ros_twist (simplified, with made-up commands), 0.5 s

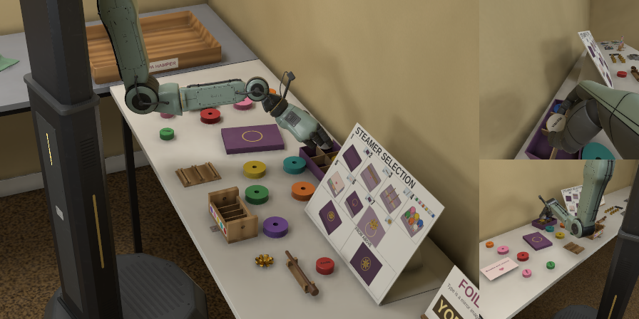R 551 -366 96, 67 -9 -74, -15 -99 -1, 24, tips 19 27 148, 20 86 149, 8 54 78, -14 51 70. Base. Camera -875 -1869 1390, 49 67 -55, 80 -59 0

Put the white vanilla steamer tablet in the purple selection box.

twist: {linear: {x: -0.075, y: -0.141, z: -0.024}, angular: {x: -0.01, y: 0.01, z: -0.10}}
gripper: {position: 0.009}
thumb: {thumb_x: 0.000, thumb_y: 0.000, thumb_z: 0.000}
index: {index_x: 0.000, index_y: 0.000, index_z: 0.000}
middle: {middle_x: 0.000, middle_y: 0.000, middle_z: 0.000}
ring: {ring_x: 0.000, ring_y: 0.000, ring_z: 0.000}
cmd_vel: {linear: {x: 0.000, y: 0.000}, angular: {z: 0.000}}
